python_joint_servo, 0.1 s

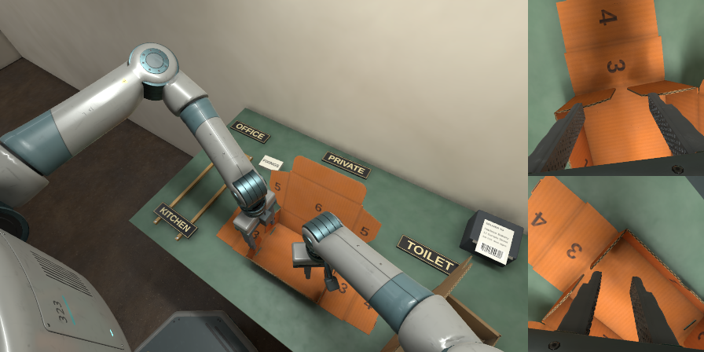R joints 89 39 -116 113 77 -66 32, 521 -198 105, 0 0 -100, -71 70 0, 39. L joints 94 10 -125 105 82 -56 17, 506 5 87, 3 0 -100, 99 16 3, 85. Torso joints 815. Base. Camera 287 -339 946, 35 46 -81, 71 -70 -9
right.servo_j([1.548, 0.682, -2.026, 1.977, 1.352, -1.147, 0.557])
right.gripper.move(0.039)
left.servo_j([1.632, 0.167, -2.181, 1.839, 1.424, -0.983, 0.302])
left.gripper.move(0.085)
torso.move(0.815)
base.move(0.000, 0.000, 0.000)

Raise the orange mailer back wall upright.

right.servo_j([1.527, 0.710, -1.983, 1.891, 1.386, -1.163, 0.880])
right.gripper.move(0.042)
left.servo_j([1.605, 0.175, -2.184, 1.799, 1.453, -0.967, 0.244])
left.gripper.move(0.086)
